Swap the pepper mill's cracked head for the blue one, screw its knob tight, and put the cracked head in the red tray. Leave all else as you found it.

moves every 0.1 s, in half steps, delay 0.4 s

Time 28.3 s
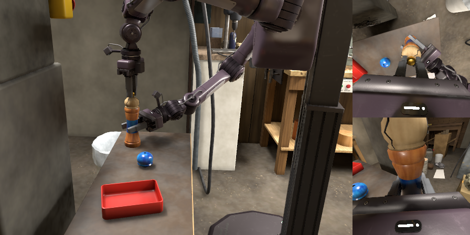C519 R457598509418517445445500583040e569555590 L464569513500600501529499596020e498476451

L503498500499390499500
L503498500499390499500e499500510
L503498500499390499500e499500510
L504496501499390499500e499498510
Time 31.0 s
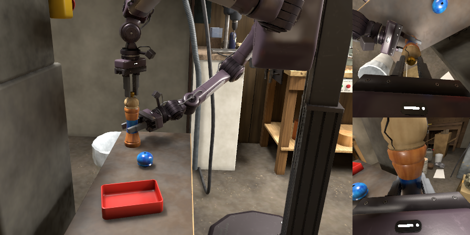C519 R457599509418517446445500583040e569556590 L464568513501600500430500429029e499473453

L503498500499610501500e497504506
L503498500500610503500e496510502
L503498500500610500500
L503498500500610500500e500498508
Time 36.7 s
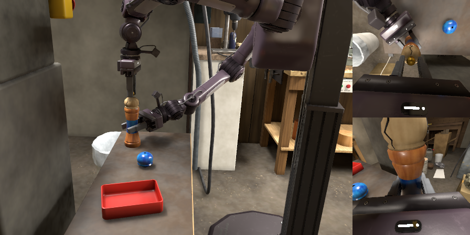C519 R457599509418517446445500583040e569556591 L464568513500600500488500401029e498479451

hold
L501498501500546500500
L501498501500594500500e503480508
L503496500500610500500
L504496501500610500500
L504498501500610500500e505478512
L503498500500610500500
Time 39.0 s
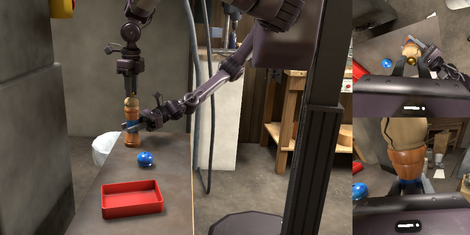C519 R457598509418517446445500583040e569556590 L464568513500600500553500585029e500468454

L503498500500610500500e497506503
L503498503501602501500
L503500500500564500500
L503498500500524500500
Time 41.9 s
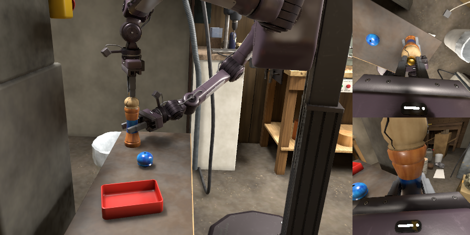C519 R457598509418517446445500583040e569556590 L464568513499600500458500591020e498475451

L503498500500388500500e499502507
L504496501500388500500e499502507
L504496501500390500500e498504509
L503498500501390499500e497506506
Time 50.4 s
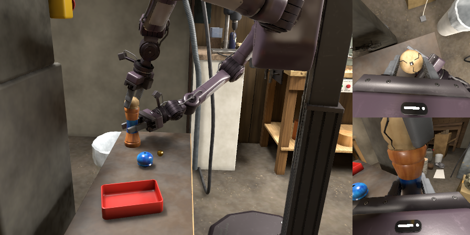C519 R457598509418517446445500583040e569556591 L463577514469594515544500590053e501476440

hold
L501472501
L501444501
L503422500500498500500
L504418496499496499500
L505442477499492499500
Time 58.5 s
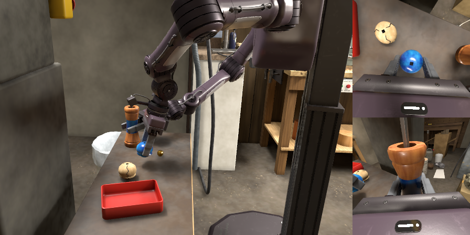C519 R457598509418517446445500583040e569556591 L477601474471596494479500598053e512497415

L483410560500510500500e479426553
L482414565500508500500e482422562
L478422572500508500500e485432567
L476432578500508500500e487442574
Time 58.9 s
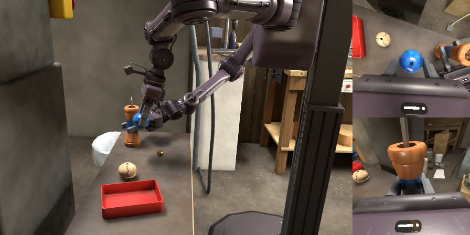C519 R457598509418517446445500583040e569555590 L474580483471596496485500599053e509488418

L476456578500508500500e487454580
L477482573500506500500e485476576
L484514553501504501500
L493534529501504501500
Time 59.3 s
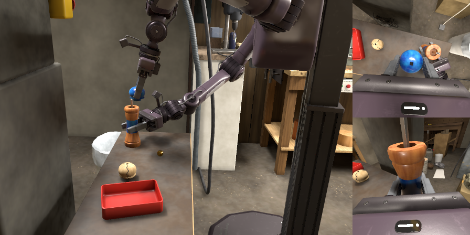C519 R457598509418517446445500583040e569556590 L469561497471596498492500600053e505472431

L499526510
L503508503
hold
hold
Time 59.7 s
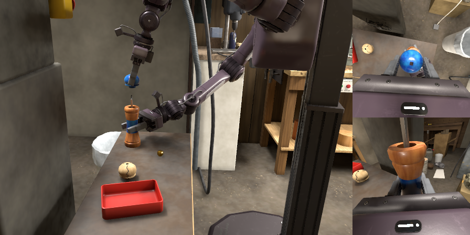C519 R457598509418517446445500583040e569556590 L464557512471596499496500600053e502466446

L500502500
L500506500
L500514500
L503522500
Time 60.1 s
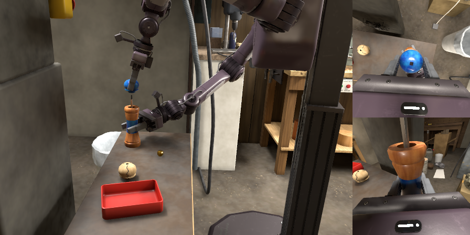C519 R457598509418517446445500583040e569556591 L463561513471596499497500600053e501468447

L503532500
L503538500
L503542500
L503544500
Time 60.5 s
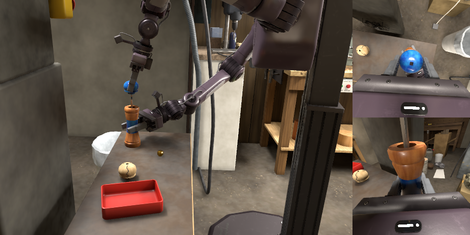C519 R457598509418517446445500583040e569556591 L463563513471596499497500600053e501469447

L501534501
L503522500
L503510500
hold
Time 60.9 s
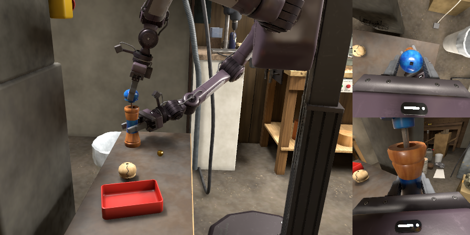C519 R457598509418517446445500583040e569556591 L463571513471596499497500600053e499474448

hold
L503500500500498500515
hold
hold
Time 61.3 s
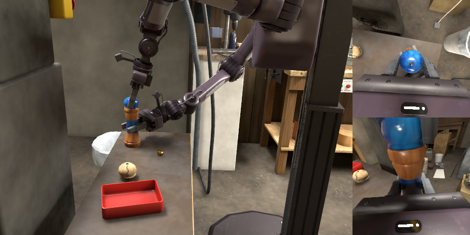C519 R457598509418517446445500583040e569556590 L463577513471596499497500600053e498477449

hold
hold
hold
L507484501
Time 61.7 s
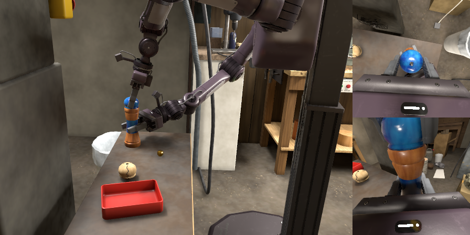C519 R457598509418517446445500583040e569556590 L463577513471596499497500600059e498477449

L514458502e507472498
L525438499503492500497e511466491
L538432488506476497500
L550448472511458491500
L560474452515444489496
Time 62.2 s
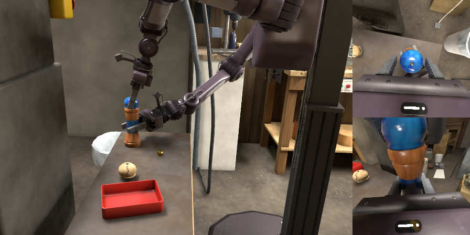C519 R457598509418517446445500583040e569556591 L463576513471596499497500600068e498477449

L563508439516434488491
L562538437515426487500
L555564445515420487495e508540453
L546580458513418485500e503546470
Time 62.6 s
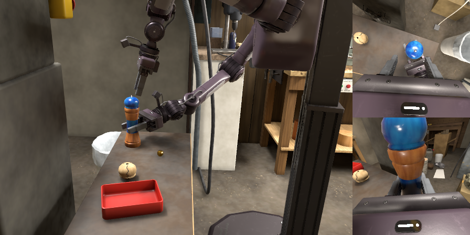C519 R457598509418517446445500583040e569556591 L471564510473596499479495598065e501471443

L537590468511420485496e498550485
L527596476509420487500
L519596485506422487496
L514596491505428488500
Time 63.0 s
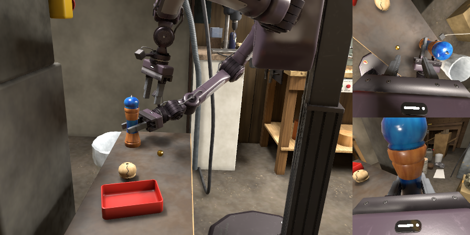C519 R457598509418517446445500583040e569556591 L483571497483599499431488571051e504477430

L510588495502440491500
L507572498501458493500
L504544501501476496500
L503518500500490500500
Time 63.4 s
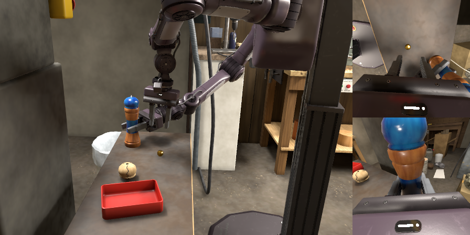C519 R457598509418517446445500583040e569556591 L489592492494600499402494518043e504489427

hold
hold
L503510503500502500497e495500512
L502524504501502499491
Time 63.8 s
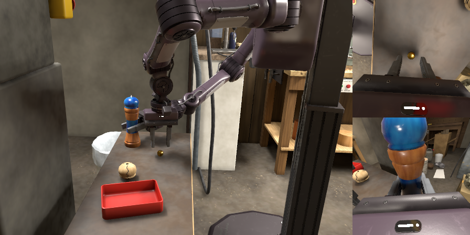C519 R457598509418517446445500583040e569556591 L491608491500600500401500484043e503499430

L500526503
L501520501500500500493
L503514500
L503510500
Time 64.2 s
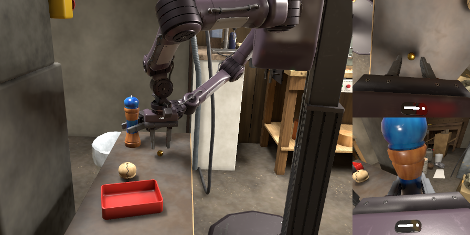C519 R457598509418517446445500583040e569556590 L491610491500600500401500483043e503499430

hold
hold
L501498501500500500470
hold
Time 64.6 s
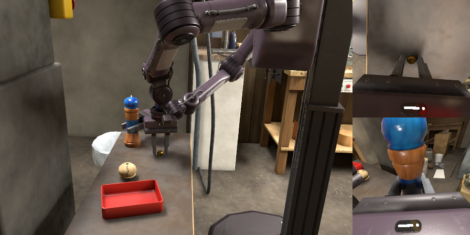C519 R457598509418517446445500583040e569556590 L490615491500600500401500484030e502502432

hold
hold
hold
hold
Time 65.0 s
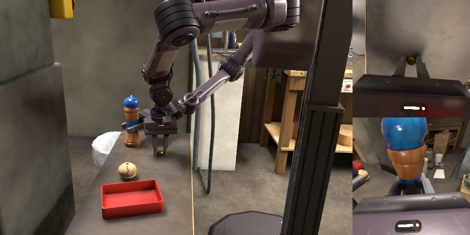C519 R457598509418517446445500583040e569556590 L490615491500600500401500484020e502502432

L504470501501492501500
L501438501500484500500
L497414503500468500500
L497402506500454500500e505462486
L491396510499444501500e501458493
Re497496494 L484396518499440499500e499462501
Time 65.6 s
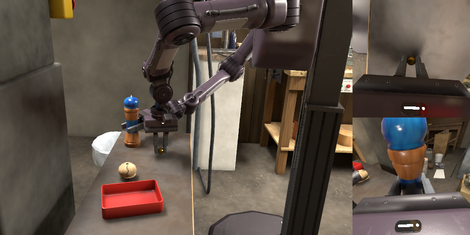C519 R457598509418517446445500583040e569556590 L491611491500600501402500480020e503501431

L474400525499438499500e494454516
L466406531500438500500e492438530
L457414542500438500500e490426547
L447426549500438500500e489426566
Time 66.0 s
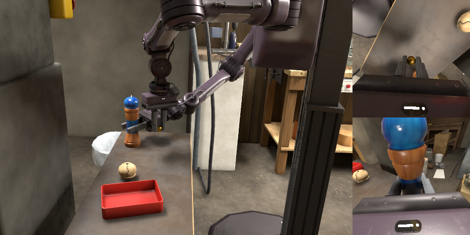C519 R457598509418517446445500583040e569555590 L488590493499600501416500446020e504493427

L436442556500440500500e488446573
L432456560500446500500e486472579
L443482551500460500500
L459502539501472501500
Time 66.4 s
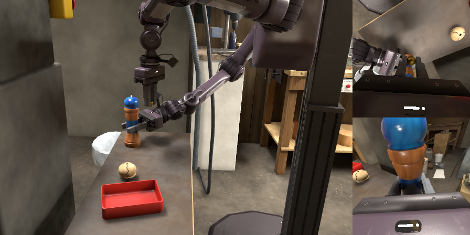C519 R457598509418517446445500583040e569556591 L480571500500600500449500414020e503480432

L480506519500484503500
hold
hold
hold
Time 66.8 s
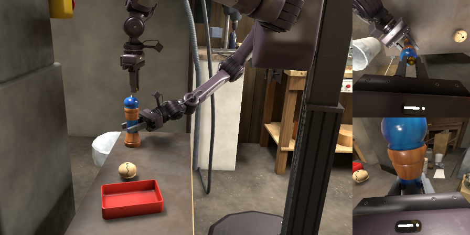C519 R457598509418517446445500583040e569556590 L466564512501600500483500401020e500472448

hold
hold
hold
hold
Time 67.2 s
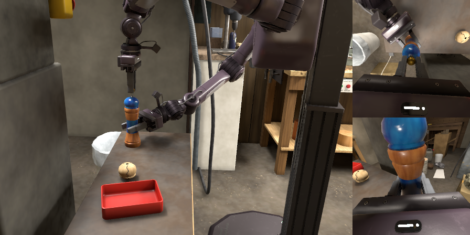C519 R457598509418517446445500583040e569556591 L464564513499600500488500401020e499474451

hold
L503506500501500499500
L501514501
L500516500
L501514501500508500500
L503508500500546500500
L503502500499588501500e502484515
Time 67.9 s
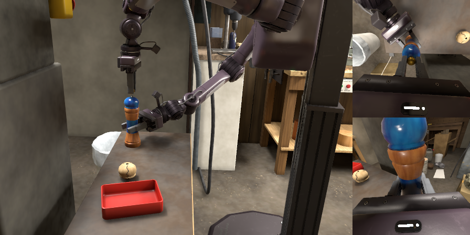C519 R457598509418517446445500583040e569556591 L464566513500600501487501401020e499474451

L503502500499608501500
L503502500500612500500e505476518
L503502500500612500500
L503502500499610501500
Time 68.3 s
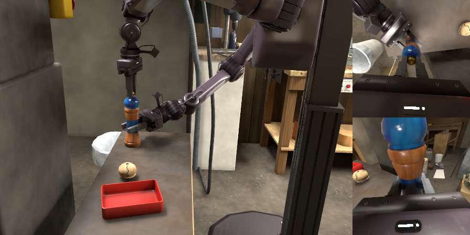C519 R457598509418517446445500583040e569556590 L464568513500600501464501407020e499475451

L503502500499612501500e501496511
L503502500500612500500e497508503
L503502500500612500500
L503502500501612501500e499502504
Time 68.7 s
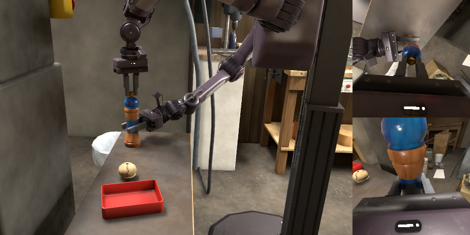C519 R457598509418517446445500583040e569556590 L464568513500600501407501464020e500470454

L503504500501612501500
L503504500500610500500e497506506
L503504500499610501500e496512504
L503504500500612503500
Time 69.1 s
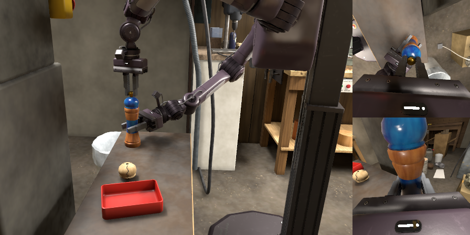C519 R457598509418517446445500583040e569556590 L464568513501600500411500545020e500468455

L503504500501612501500e497506503
L503504500500612500500e497508503
L503504500500612500500e497508503
L504504498500612500500e497508503
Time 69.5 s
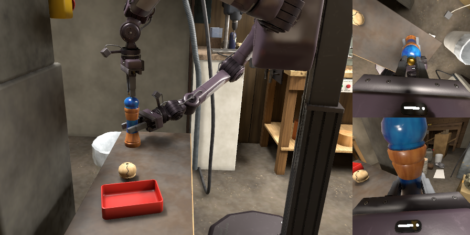C519 R457598509418517446445500583040e569556590 L464568513500600500473500596020e500469455

L503504500500610500500
L503504500500610500500e499502504
L503504500500612500500e497506503
L503504497500612500500e497508500
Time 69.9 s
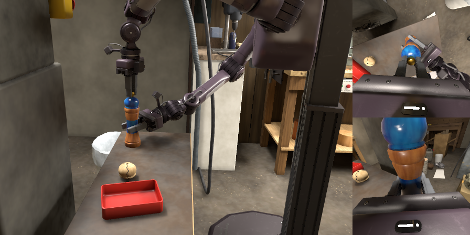C519 R457598509418517446445500583040e569556590 L464568513500600500554500584020e500468454

L503504500500612500500e499504504
L503504500500612500500e497506506
L503504500500612500500
L501504499500602500500
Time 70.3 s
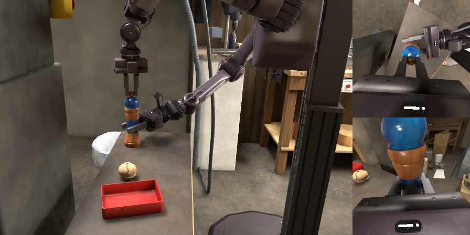C519 R457598509418517446445500583040e569556590 L464568513500600500599500517020e500468455

L503504500500564500500
L503504500500524500500
hold
hold
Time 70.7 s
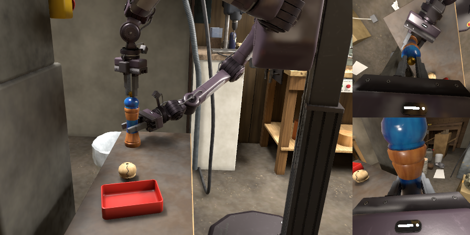C519 R457598509418517446445500583040e569556590 L464568513501600500579500438020e500468455

L503504500500500500510
L503504500500500500509
hold
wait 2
L503498500
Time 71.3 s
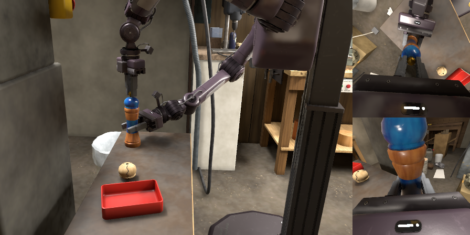C519 R457598509418517446445500583040e569556590 L464568513501600500565500424020e501466456

L503496500500492503500
L503496500499454501500
L504498501500412500500
L503500500500392500500
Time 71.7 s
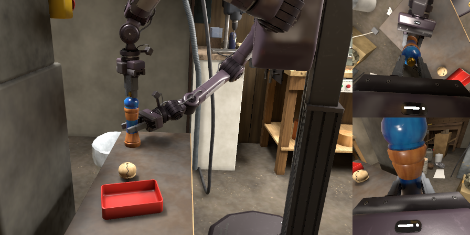C519 R457598509418517445445500583040e569556590 L464569513501600500565500424029e501466456

L501498499500390500500
L503498500500390500500
L504498501500390500500
L504498501500390500500
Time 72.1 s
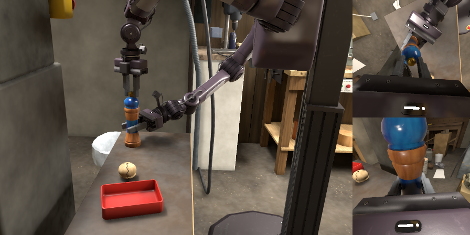C519 R457598509418517446445500583040e569556590 L464569513500600500592500460029e500468454

L503498500500388500500e496514504
L503498500499390499500e499502507
L501498501500390500500e499502507
L504498501500390500500e499500507
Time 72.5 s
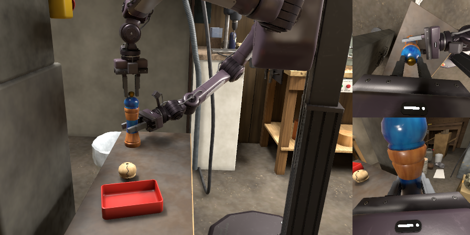C519 R457598509418517446445500583040e569556590 L464569513500600501591500541029e499474452

L504498501500390500500e499500507
L503498500500390500500e499500507
L503498500499388499500
L503498500499388499500e499502507
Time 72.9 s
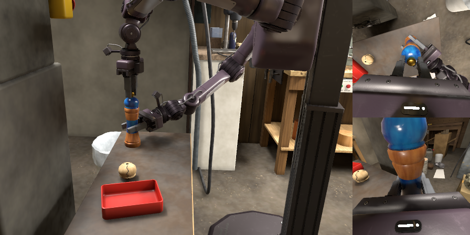C519 R457598509418517446445500583040e569556591 L464569513500600501530499595029e498476451

L503498500500390500500e499500507
L504496501499390501500e499500507
L504498501500390500500e499502507
L503498500500390500500e499498510
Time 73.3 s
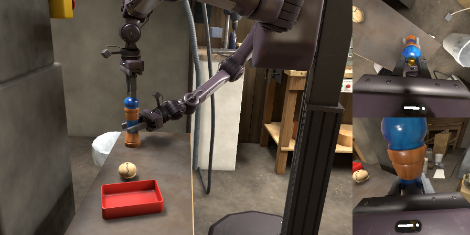C519 R457598509418517446445500583040e569556591 L464569513501600500449500586029e498476451

L503498500499388499500e499502507
L501498501500390500500e498502511
L503500500500390500500e498504509
L503498500500390500500e499500507
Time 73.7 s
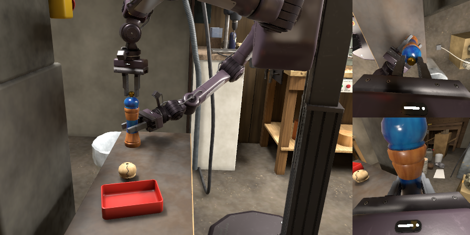C519 R457598509418517446445500583040e569556591 L464569513500600501402500520029e498476451

L503498500500398500500
L504498501500436500500
L503498500500476500500
hold
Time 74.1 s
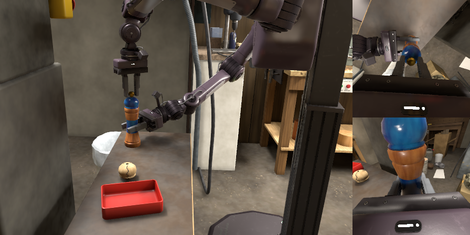C519 R457598509418517446445500583040e569556590 L463569513500600500426500433029e498475451

L504498501500500500471
L504498501
hold
hold
